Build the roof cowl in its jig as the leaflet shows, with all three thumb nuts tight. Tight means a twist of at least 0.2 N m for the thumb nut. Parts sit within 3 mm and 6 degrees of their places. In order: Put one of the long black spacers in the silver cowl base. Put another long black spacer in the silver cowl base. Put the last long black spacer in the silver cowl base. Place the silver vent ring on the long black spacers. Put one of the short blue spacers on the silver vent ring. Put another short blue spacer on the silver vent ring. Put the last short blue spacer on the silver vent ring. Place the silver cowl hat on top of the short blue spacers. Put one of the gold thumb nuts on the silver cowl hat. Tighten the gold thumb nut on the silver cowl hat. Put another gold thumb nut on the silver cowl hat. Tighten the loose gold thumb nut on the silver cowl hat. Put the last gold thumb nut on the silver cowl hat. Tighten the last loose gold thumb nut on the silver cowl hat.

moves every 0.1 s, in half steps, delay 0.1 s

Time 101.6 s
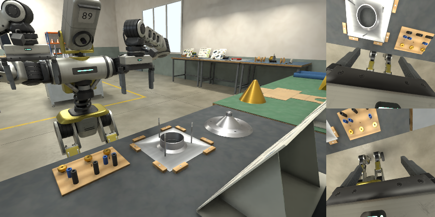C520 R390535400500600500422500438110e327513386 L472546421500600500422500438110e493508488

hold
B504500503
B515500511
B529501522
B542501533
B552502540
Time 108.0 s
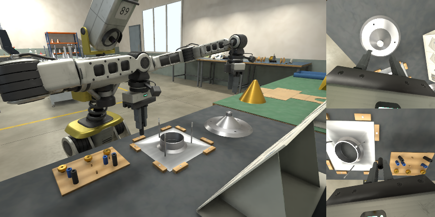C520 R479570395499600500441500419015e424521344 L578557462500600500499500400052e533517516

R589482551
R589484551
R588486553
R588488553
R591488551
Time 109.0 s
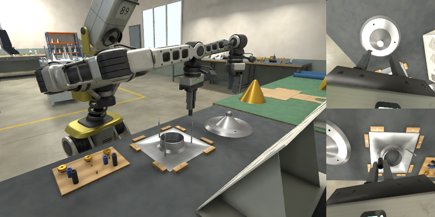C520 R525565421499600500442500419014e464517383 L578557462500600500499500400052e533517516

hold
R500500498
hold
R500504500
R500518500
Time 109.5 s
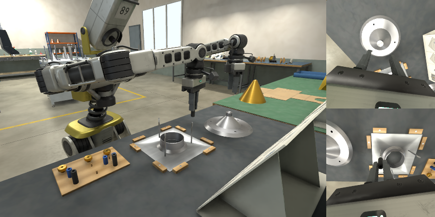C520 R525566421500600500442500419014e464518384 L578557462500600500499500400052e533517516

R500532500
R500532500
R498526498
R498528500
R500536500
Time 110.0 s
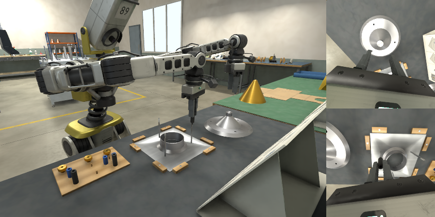C520 R525573421500600500442500419014e464521383 L578557462500600500499500400052e533517516

R500554500
R500572500
R500580500
R500574500
R500556500
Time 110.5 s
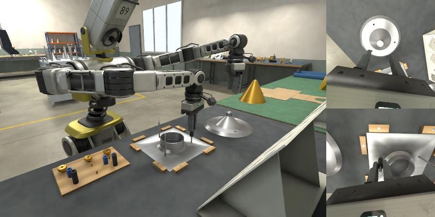C520 R525592421500600500442500419014e465531382 L578557462500600500499500400052e533517516

R500534500
R500516500
hold
hold
R500500500500500500518
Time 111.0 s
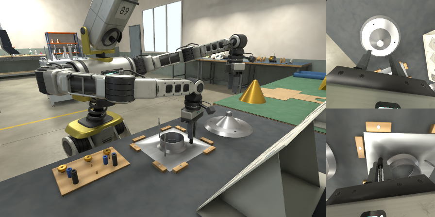C520 R525597421500600500442500419014e465534382 L578557462500600500499500400052e533517516

hold
hold
hold
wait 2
R502478500
R500450500
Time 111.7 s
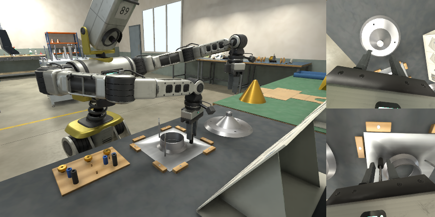C520 R525596421500600500442500419032e465534382 L578557462500600500499500400052e533517516

R500422500
R495406495
R470414482500504500500
R441436469500508500500
R419470456500510500500e449472421
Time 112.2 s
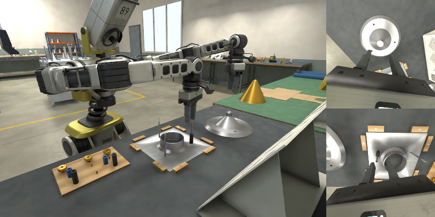C520 R521576419500600500440500420032e463523379 L578557462500600500499500400052e533517516

R409496451500510502500
R403508448500510502500
R402508446500510502500
R402512446500512502500
R403514448502512502500
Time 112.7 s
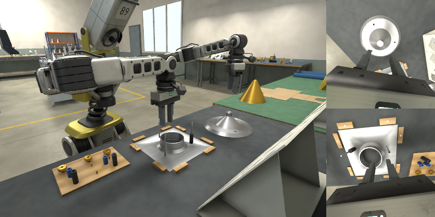C520 R496574405501600500433500426032e446520357 L578557462500600500499500400052e533517516

R403518448502512502500
R403520448500512502500
R403522448500512502500e402508456
R405524448500510502500
R407528449500510502500
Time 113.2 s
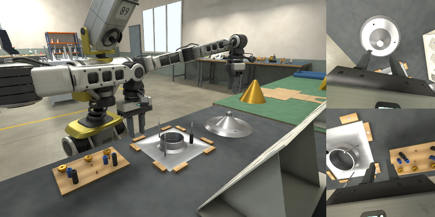C520 R470579392501600500425500434032e421522342 L578557462500600500499500400052e533517516

R413534453500510502500
R437538468500508502500
R468538484
R489526495
R498510498500500500500
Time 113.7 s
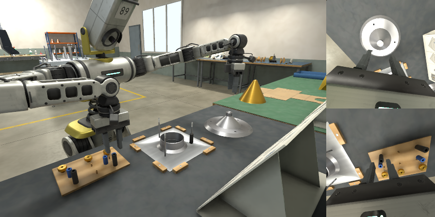C520 R453588383500600500421500439032e398528338 L578557462500600500499500400052e533517516

hold
hold
R500514500
R498528500
R498534500
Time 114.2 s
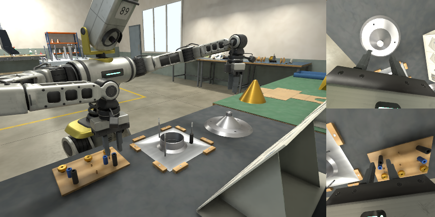C520 R453592383500600500421500439032e398530337 L578557462500600500499500400052e533517516

R500530500
R500518500
hold
hold
R500498500500500500468
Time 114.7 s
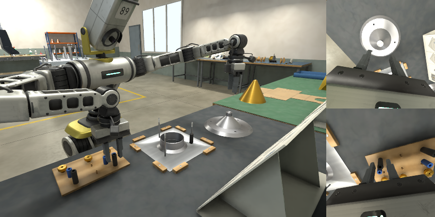C520 R453596383500600500421500439032e398532337 L578557462500600500499500400052e533517516

hold
R502500500
hold
hold
hold
R498478500
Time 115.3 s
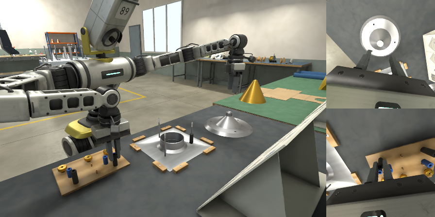C520 R453596383500600500421500439014e398532337 L578557462500600500499500400052e533517516

R500454502e496474500
R510432513e516460502
R523422531
R538434553
R552454571
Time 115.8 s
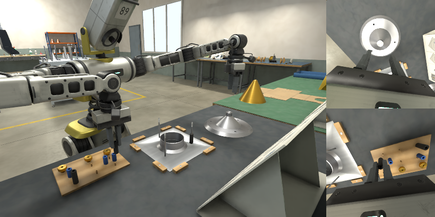C520 R455582386500600500421500439014e402525338 L578557462500600500499500400052e533517516

R559468580
R561472582e608472543
R559472583e599470550
R559472583e592472557
R559472582e583476562
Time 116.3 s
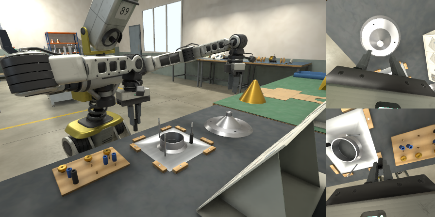C520 R471572407500600500421499439014e431517348 L578557462500600500499500400052e533517516

R559472582e577478568
R559472582e570480573
R555476577
R543492560
R528506538
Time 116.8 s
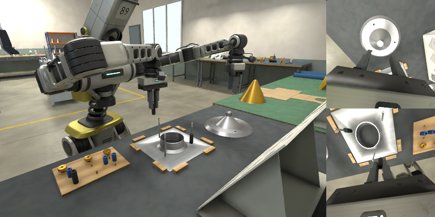C520 R487565429499600500421499439014e451511366 L578557462500600500499500400052e533517516

R514510516
hold
hold
hold
hold
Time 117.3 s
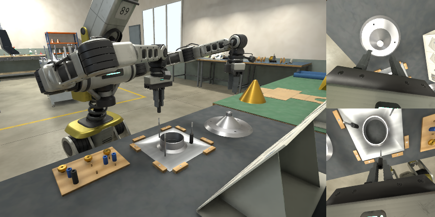C520 R491566434500600500421500439014e455511371 L578557462500600500499500400052e533517516

R498516500
R498534500
R498534500
R500526500
R500528502
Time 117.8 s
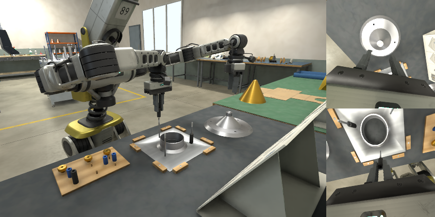C520 R490572434500600500421500439014e456514371 L578557462500600500499500400052e533517516

R500536500
R500554500
R500572500
R500578500
R500572500
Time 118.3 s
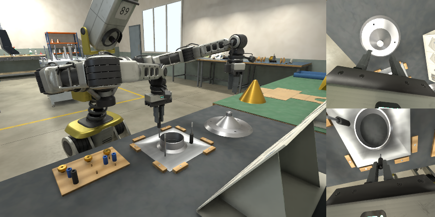C520 R491586434500600500421500439014e457521371 L578557462500600500499500400052e533517516

R500554500
R500534500
R500516500
hold
R500500500
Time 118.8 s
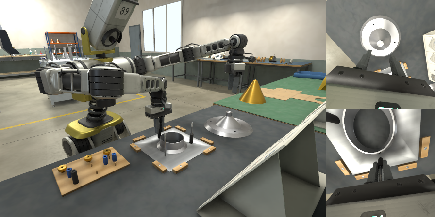C520 R490597434500600500421500439014e459527371 L578557462500600500499500400052e533517516

hold
R500500500500500500518
hold
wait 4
R500476500
R500450500
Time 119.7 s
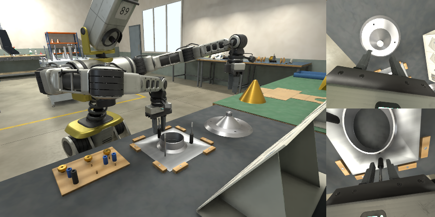C520 R490597434500600500421500439032e459527371 L578557462500600500499500400052e533517516

R500422500e492452499
R495406493
R477416471
R454442446
R440474428
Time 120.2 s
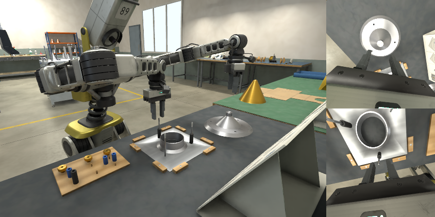C520 R488577431500600500421500439032e454516368 L578557462500600500499500400052e533517516

R433500420
R429512417
R427514417
R428514415e395510437
R428516415
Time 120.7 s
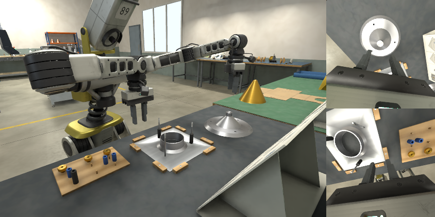C520 R470575411501600500421501439032e433517349 L578557462500600500499500400052e533517516

R428514415
R428514415
R429514417500498502500
R429514417
R428514415
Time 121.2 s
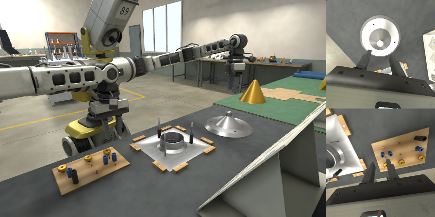C520 R449579386500600500422501438032e390525338 L578557462500600500499500400052e533517516

R428514415
R429518417
R435522424
R454532446
R475536471
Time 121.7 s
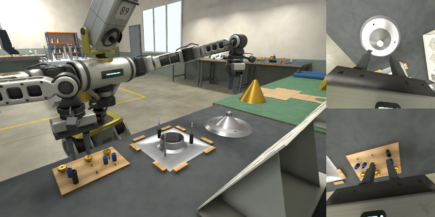C520 R431583366500600501422501438032e362531346 L578557462500600500499500400052e533517516

R491524487
hold
hold
hold
R502514500
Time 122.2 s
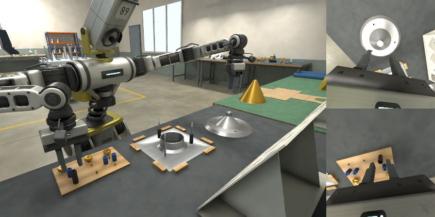C520 R428588362500600500422500438032e357533349 L578557462500600500499500400052e533517516

R502530500
R500534500
R500530500
R500518500
hold
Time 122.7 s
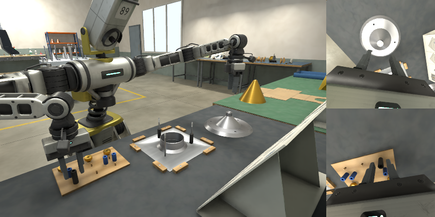C520 R428595362500600500422500438032e358533348 L578557462500600500499500400052e533517516

hold
R500500500500500500468
hold
hold
hold
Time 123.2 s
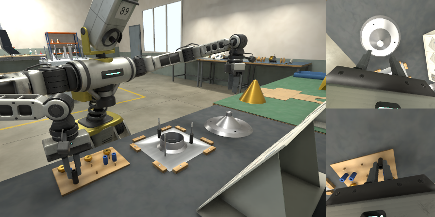C520 R428596362500600500422500438014e358533348 L578557462500600500499500400052e533517516

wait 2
R500476500
R502452500
R517432510
R538422521
R563436532e583470462
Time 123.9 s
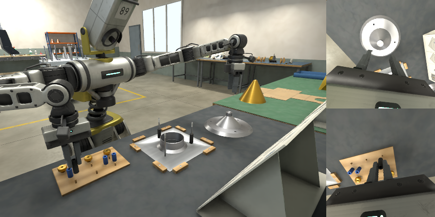C520 R431584364500600500422500438014e359532347 L578557462500600500499500400052e533517516

R582460542e613460461
R591474549
R593476549
R593476549
R593478549
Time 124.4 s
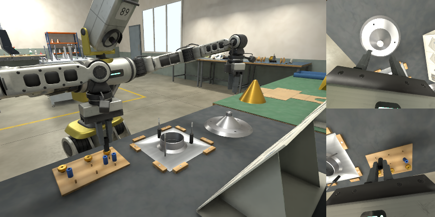C520 R456573376499600500422499438014e395522338 L578557462500600500499500400052e533518516

R593476549
R593476549
R593476549
R591478549e596476540
R591478549e589476545
